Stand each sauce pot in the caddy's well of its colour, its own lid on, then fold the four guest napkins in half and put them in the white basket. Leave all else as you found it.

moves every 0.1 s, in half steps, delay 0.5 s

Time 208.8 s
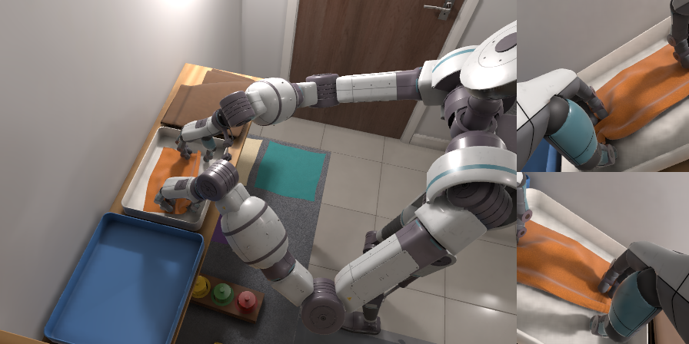C554 R462785472495600497402496519040t521528653i529589654m506588654e568777542 L456785424497600504598504481045t521474653i530409655m506409655e556793355

Rt500503500i500497500m500495500 Lt500496500i500506500m500506500
Rt500503500i500497500m500495500 Lt500495500i500506500m500506500
Rt500503500i501497500m500495500 Lt500495500i500506500m500506500
Rt500504500i501497500m500495500 Lt500495500i500506500m500506500
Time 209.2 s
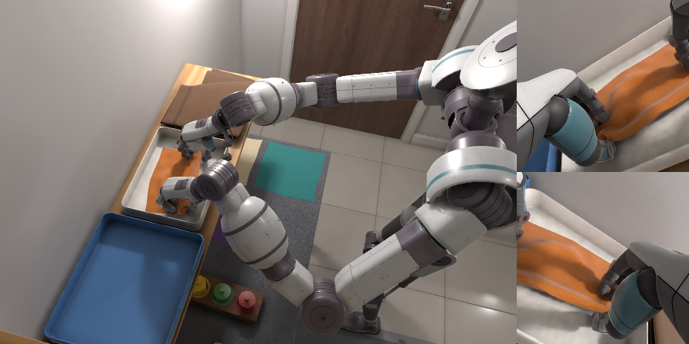C554 R463785472495600497402496519029t521533653i529584654m506581654e568777542 L456785424497600504598504481030t522467654i530417655m506417655e556793355

Rt500504500i500497500m500495500 Lt500495500i500506500m500506500
Rt500504500i500497500m500495500 Lt500494500i500507500m500506500
Rt500504500i500497500m500495500 Lt500494499i500508499m500506499
Rt500504500i500497500m500495500 Li500510498m500506499
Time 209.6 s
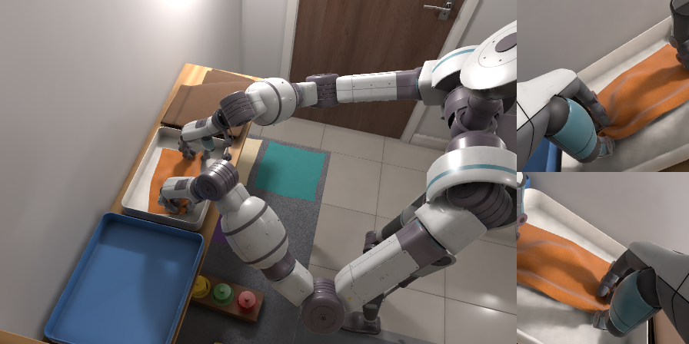C554 R462785472495600497402496519021t522536653i529581654m506575654e568777542 L456785424497600504598504481017t522462654i530424655m506424655e556793355

Rt499504500i500497501m500495500 Lt500497499i500505498m500506499
Rt499504500i500497500m500495499 Lm500505500
Rt500504500i500495500m500495500 Lt502490497i499509497m500501499
Rt500504500i500494500 Lt503478493i499517494m500503497
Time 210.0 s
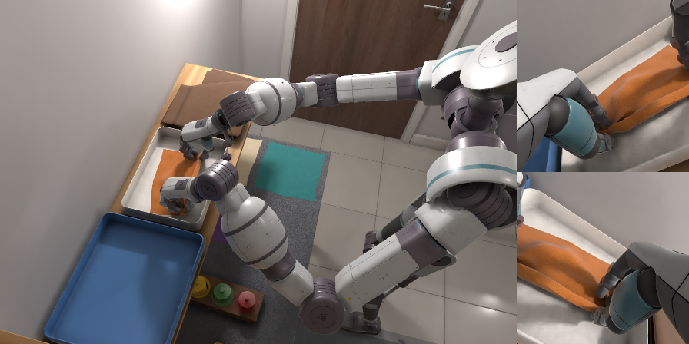C554 R462785472495600497402496519012t522541653i530577654m506569655e568777542 L456785424497600504598504481008t521458654i530428656m506432655e556793355

Rt500504500 Lt505469489i498524491m501506496
Rt500505500i500494500 Lt505469488i499521491m501509495
Rt500507499i500494499
R500502500t500503499i500493499
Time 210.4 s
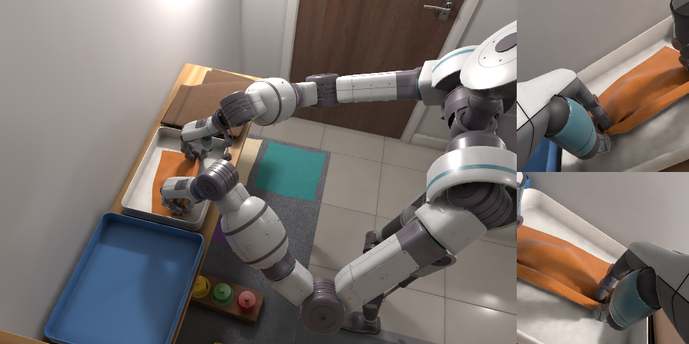C554 R463785472495600497402496519002t521546653i530573655m506563654e568777542 L456785424497600504598504481005t520459654i530430656m506438655e556793355

Rt500505498
Rt501516495i499491497m500494497
Rt502528490i499485493m501491495 Li503521491
Rt504536485i499480490m501488493
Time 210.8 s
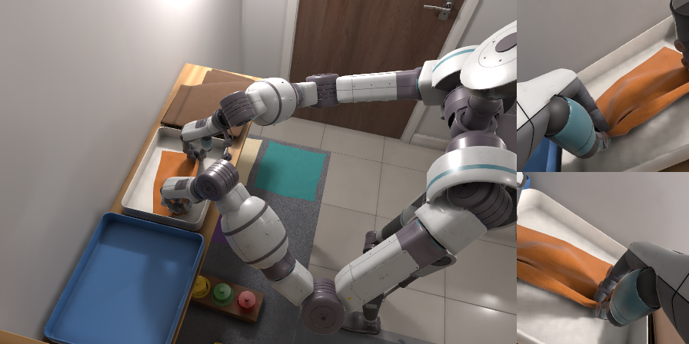C554 R463785472495600497402496519000t521547654i530568655m506562656e568777542 L456785424497600504598504481000t518454653i525436654m506435655e556793355

L500502500
R500502500 Lt505470488
Ri503483492 L500502500i495520491
Lm500507497
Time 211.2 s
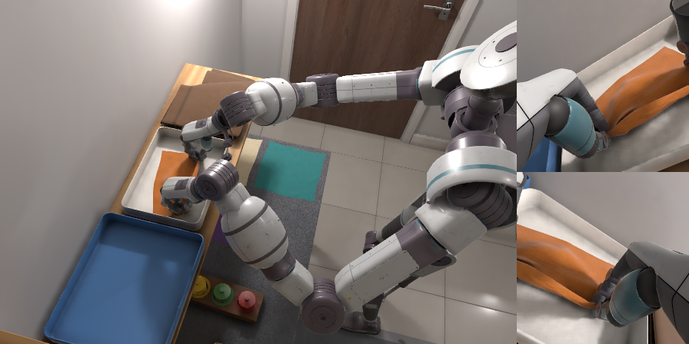C554 R463785472495600497402496519000t522547654i530565655m505562655e568777542 L456785424497600504598504481000t518454653i525436654m506435655e556793355

Lt504470487m500508496
R500504502 Li496521490
Li496522490
Lm502507497
R498502500500500498500
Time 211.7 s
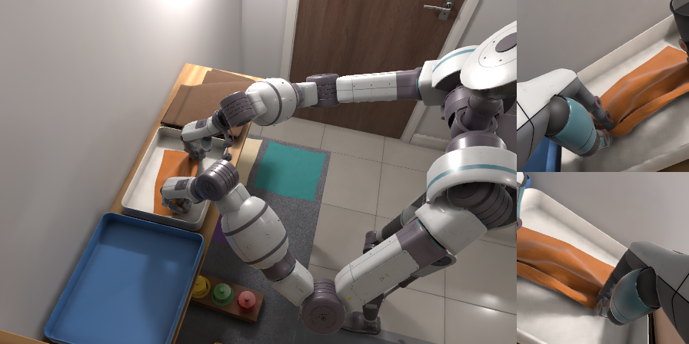C554 R463785472495600497402496519000t521550653i525563654m504561655e568777542 L456785424497600504598504481000t521452653i533436655m506439653e556793355

L498502500
Lt504469487
hold
hold
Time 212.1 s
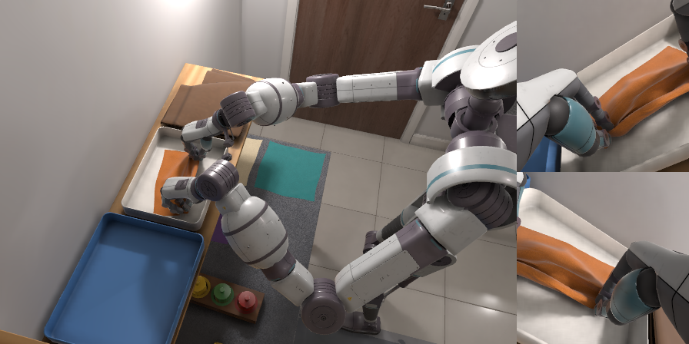C554 R463785472495600497402495519000t521550653i526563654m504561655e568777542 L456785424497600504598504481000t520453653i532436655m505440653e556793355

hold
hold
R500500500 L500498500
R500494500502500502500 L498494500500500502500
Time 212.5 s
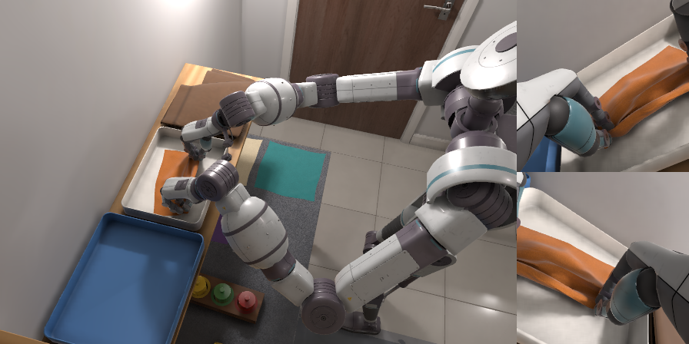C554 R463785472495600497402496519000t521550653i526563654m504561655e568777542 L456785424497600504598504481000t521453653i532437655m506439653e556793355

R500486502502500504500 L496484500
R500476502502500504500 L496476500502500504500e495488493
R500468502501500506500 L496468502501500506500
R498468502501500506500 L494468501501500506500
R496470504501500506500 L490468503501500506500
R493468505 L486468502501500506500
R489468505500502504500 L483468504501502506500
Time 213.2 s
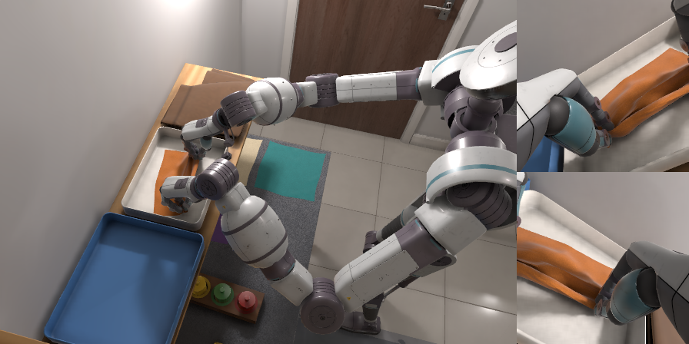C554 R463783472494600498402494519000t521550653i526563654m504561655e568777543 L455783424496600504598505481000t521453653i532437655m506439653e555793355

R487470505501502506500 L483470504502502504500
R489474505502502504500e491482505 L486474502502502504500
R489478505 L486476502
R491486505500502502500 L490484503
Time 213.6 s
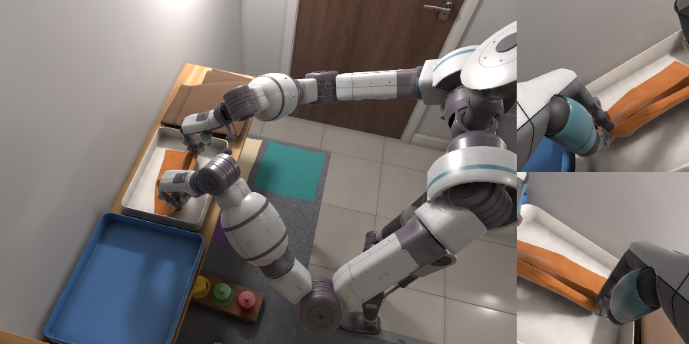C554 R462776473489599499402489519000t521550653i526563654m504561655e567774543 L453776425491599505598510481000t521453653i532437655m506439653e554790355

R496490504 L492490501500500502500
R498496502
hold
hold
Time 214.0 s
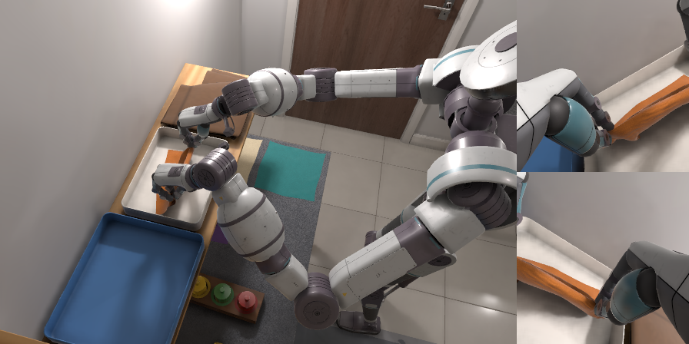C554 R459769474486599499403487520000t521550653i526563654m504561655e565771543 L450769426488599506597513480000t521453653i532437655m506439653e551787356

hold
R500498500 L498496500
R498494502502500502500 L496492502500502502500
R496484504502500504500 L492484503502502504500
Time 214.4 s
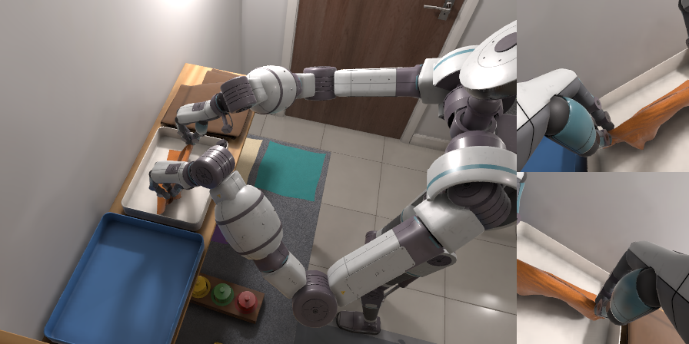C554 R458768474485599499403486521000t521550653i526563654m504561655e564769543 L448768426487599506597514479000t521453653i532437655m506439653e549786357

R491480505501502506500 L490480503501502506500
R487474505501502508500 L485474504501502508500
R485472506503502510500 L481472504503502510500
R483470506503502512500 L477472506503502512500
R483472508503500512500 L477472506503500512500
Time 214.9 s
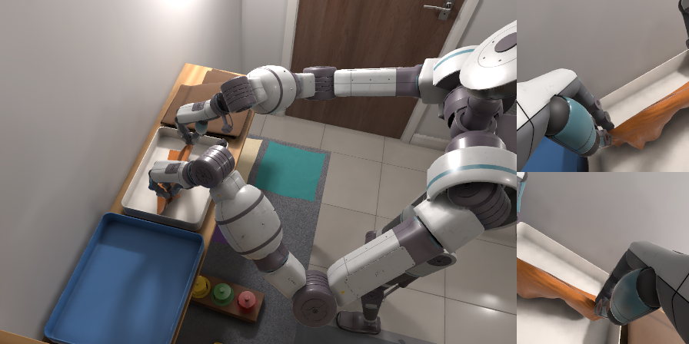C554 R458767474485599500403485521000t521550653i526563654m504561655e564769543 L448767426486599506597515479000t521453653i532437655m506439653e549785357

R481474508504500515500 L477474506502500514500
R479476508504500515500 L477476506504500515500
R479480508502500514500 L477480506504500515500
R481484508503500512500 L479484506503500512500
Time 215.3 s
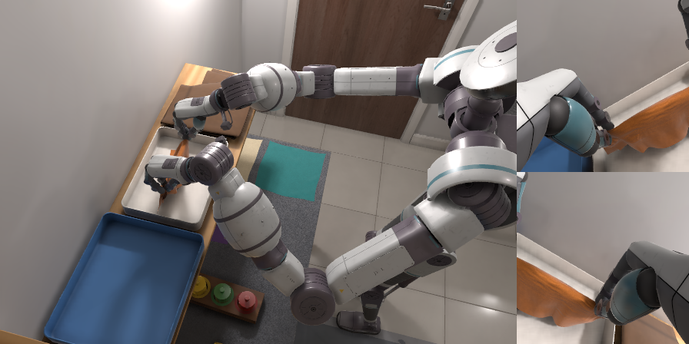C554 R455762475479598501405479522000t521550653i526563654m504561655e563767543 L445761427481598508595521478000t521453653i532437655m506439653e547784358

R487490507503500510500 L485490504501500510500
R491494505 L492494503501500506500
L496498500
R498500500500500502500
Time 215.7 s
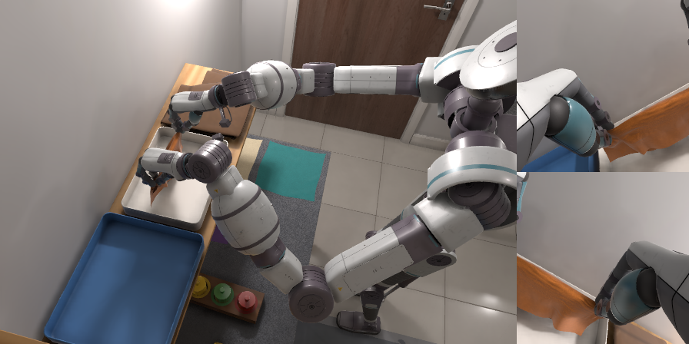C554 R451756477470595504407469521000t521550653i526563654m504561655e563765544 L439756428471595510593530478000t521453653i532437655m506439653e546783359

R500500500
hold
hold
hold
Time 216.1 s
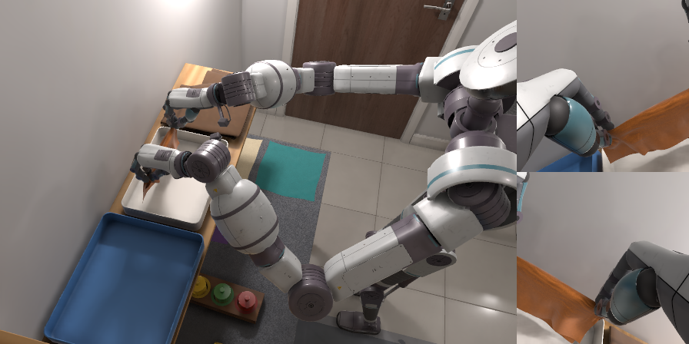C554 R447753478463593505410463521000t521550653i526563654m504561655e563765545 L435753430465593512591537479000t521453653i532437655m506439653e546783360

hold
hold
hold
hold
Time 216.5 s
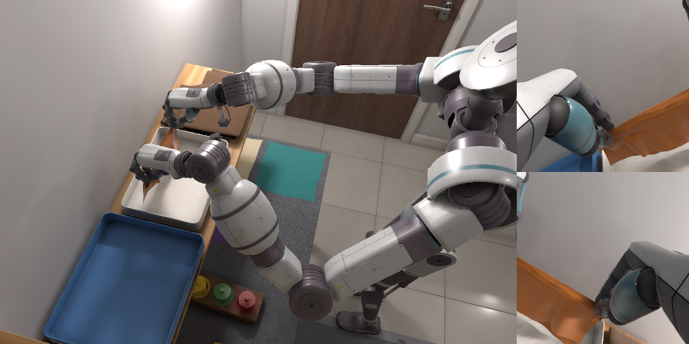C554 R447753478462592505410462521000t521550653i526563654m504561655e563765545 L435753430465593512590537479000t521453653i532437655m506439653e546783360

hold
hold
hold
hold
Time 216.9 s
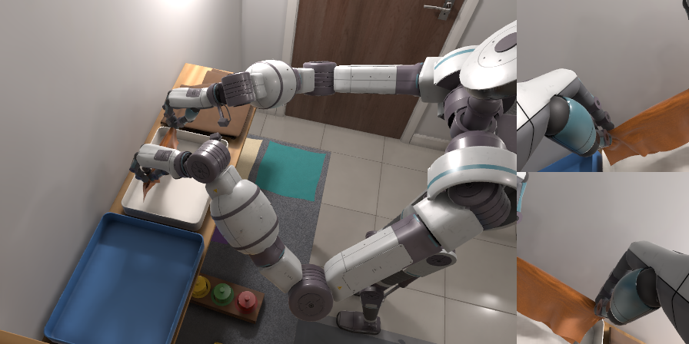C554 R447753478462592505410462521000t521550653i526563654m504561655e563765545 L435753430464593512590537479000t521453653i532437655m506439653e546783360

hold
hold
hold
hold
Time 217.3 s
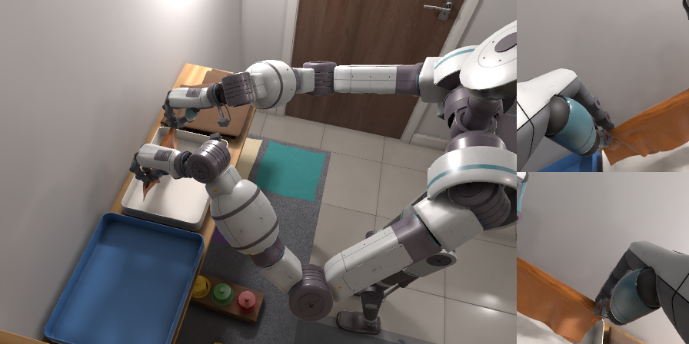C554 R447753478462592505410462521000t521550653i526563654m504561655e563765545 L435753430465593512590537479000t521453653i532437655m506439653e546783360

hold
hold
R496500502 L496502502
R492502503e498490502 L492504503
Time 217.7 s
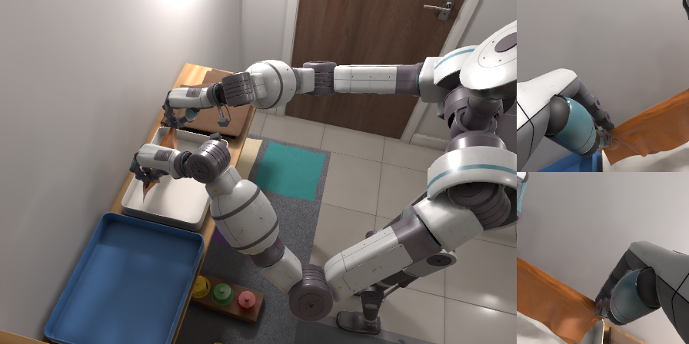C554 R447753478462592505410462521000t521550653i526563654m504561655e563765545 L435753430465593512590537479000t521453653i532437655m506439653e546783360

R483502508 L485508506
R477504512 L479512510
R472508513 L474522515
R474510513 L472526515
R483514508 L483530510
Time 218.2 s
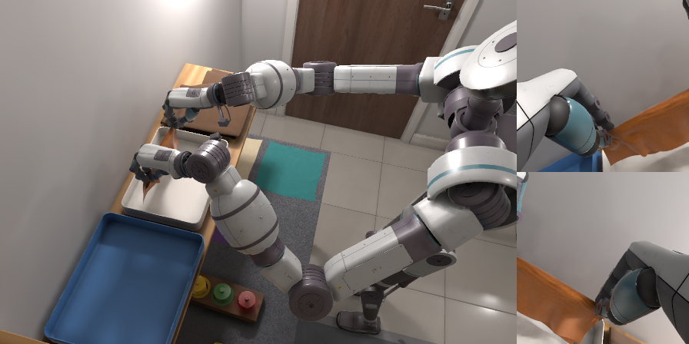C554 R447753478462592505410462521000t521550653i526563654m504561655e563765545 L435753430464593512590537479000t521453653i532437655m506439653e546783361

R494518503 L496534504
R510522499 L512534497m500508496
R525524495500500498500 L525528493500500500500
R533524493 L531524491
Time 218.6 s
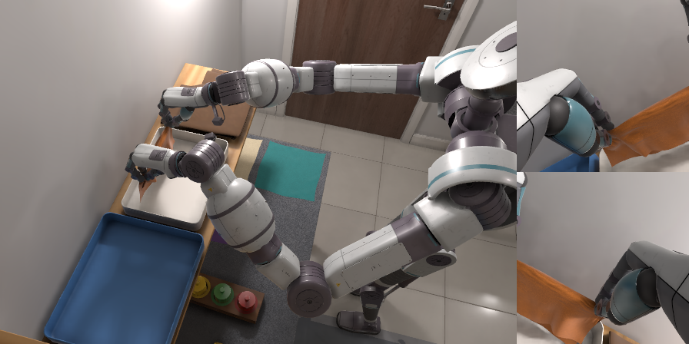C554 R443754480462593505410462521000t521550653i526563654m504561655e562763544 L431756432465593512591537479000t521453653i532437655m506439653e545783363

R533524493500500496500 L533526492500500498500
R533524493498500496500 L533522493498500496500
R533522492498502496500e511514511 L533518493499500494500
R535520492498500496500 L533518492499500494500
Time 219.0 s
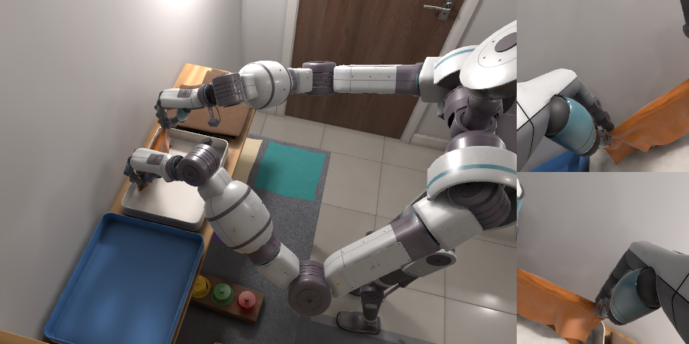C554 R441758481462592505410462521000t521550653i526563654m504561655e563765545 L429763433465593512591537479000t521453653i532437655m506440653e547786364

R535518492499500494500 L535518490499500494500
R535520494499500492500 L535516490499500494500
R533520492 L533516492499500494500
R531524493501500494500 L531518493499500494500
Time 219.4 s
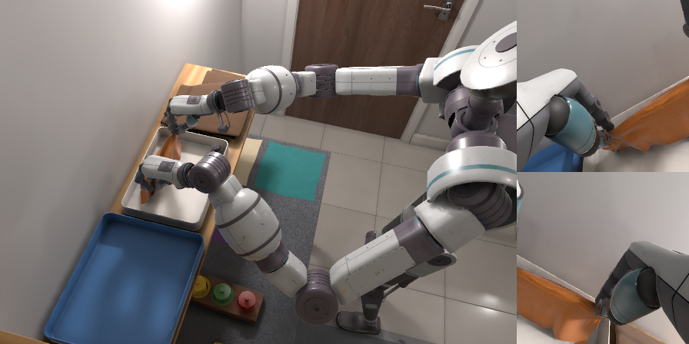C554 R448763479464593504409464521000t521550653i526563654m504561655e566770546 L437768431466593511591536479000t520453653i532437655m505440653e552791360

R531524493499500492500 L531520493499500492500
R529526493499500492500 L529520491499500492500
R529528493499500492500 L527522491497500492500
R527528493499500492500 L527522493497502492500
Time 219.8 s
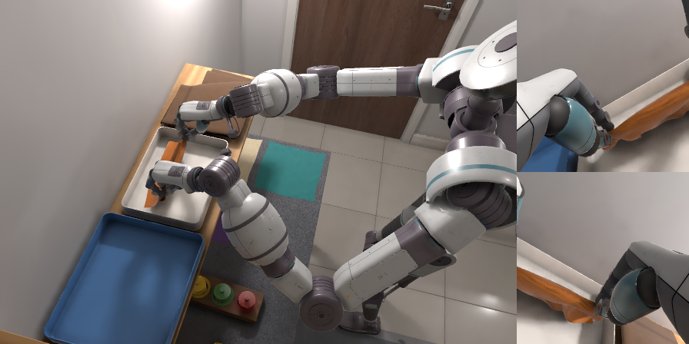C554 R456767478468595503408468521000t521550653i526563654m504561655e568773548 L444772429469595511592532479000t520453653i532437655m505440653e556793356

R525528495497500490500e508510503 L527522495497502490500
R521530496497500490500e506508503 L521522494499500490500
R516526498499500492500 L517518496499500492500
R510520497499500494500 L510514497499500494500
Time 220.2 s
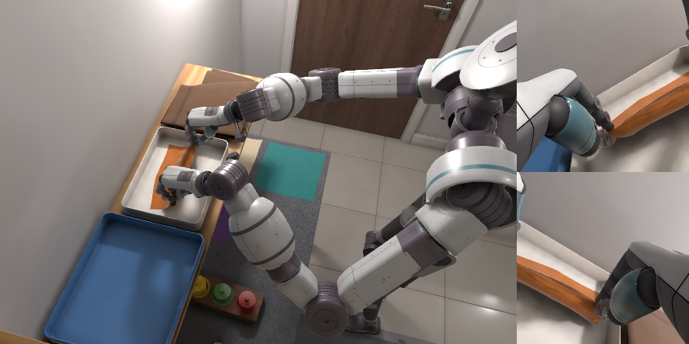C554 R463772476472596503406472521000t521550653i526563654m504561655e571777549 L451776428474596510594527479000t520453653i532437655m505440653e559796354

R506510499498500496500 L506508499498500496500
hold
R502502500500500498500
hold
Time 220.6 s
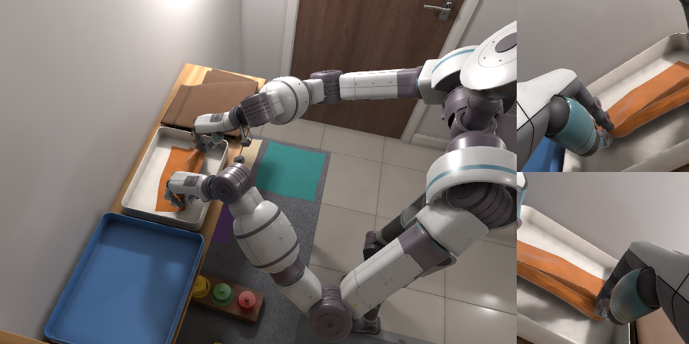C554 R468778475478598501405478522000t521550653i526563654m504561655e573779549 L457781427480598508595521478000t520453653i532437655m505440653e561797351

hold
hold
L498500500t503480492i497511495m501499499
L498498500500500498500t502501498i499492499m501487500
